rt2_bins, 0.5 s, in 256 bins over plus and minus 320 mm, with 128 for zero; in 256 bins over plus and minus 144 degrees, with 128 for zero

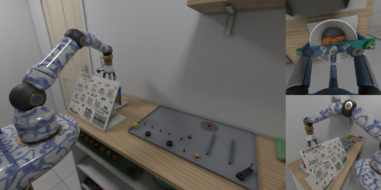R 618 163 170, 0 0 -100, 63 78 0, 22, tips 0 -18 146, 18 10 146, -16 9 146. Base. Camera -93 -647 504, 76 53 -38, 57 -82 0

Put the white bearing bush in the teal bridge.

0 128 128 128 128 128 128 202 128 124 129 133 131 129 123 130 129 128 128 128
